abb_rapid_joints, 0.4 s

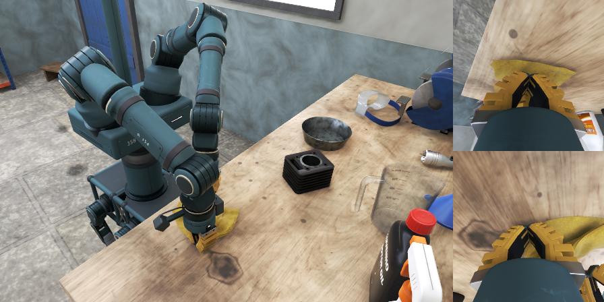R joints 13 56 7 62 -30 62 -73, 688 -290 912, 0 0 -100, -98 21 0, 0. L joints -24 63 13 73 -30 39 -8, 614 -204 946, 20 -32 -93, 85 53 0, 0. Torso joints 97. Camera 1052 -628 1517, -53 62 -58, 76 65 1
T_ROB_R: MoveAbsJ [12.6,55.7,7.5,62.2,-29.7,62.5,-72.7], vmax, fine, tool0;
T_ROB_R: g_MoveTo 0.0;
T_ROB_L: MoveAbsJ [-23.9,63.4,13.2,72.6,-30.0,38.8,-8.4], vmax, fine, tool0;
T_ROB_L: g_MoveTo 0.0;
Set_torso [97.0];

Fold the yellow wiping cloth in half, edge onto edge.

T_ROB_R: MoveAbsJ [12.7,55.9,7.3,62.2,-29.7,62.4,-72.6], vmax, fine, tool0;
T_ROB_L: MoveAbsJ [-23.7,67.0,12.6,70.8,-30.5,36.9,-8.8], vmax, fine, tool0;
